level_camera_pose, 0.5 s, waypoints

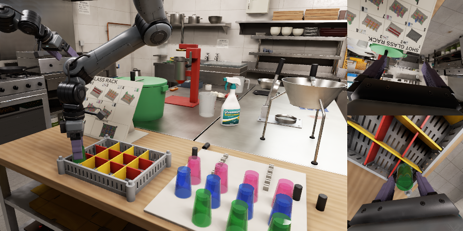R -320 381 746, 1 100 0, 30 0 -95, 58. L -475 91 1095, 30 64 71, -92 0 38, 94. Base. Camera 1307, 1 31 95, 100 -3 0
R420595437501600500530500405058 L381523524530564571408500538094 B500500500

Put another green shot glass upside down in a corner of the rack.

R436584427501600500530500405061
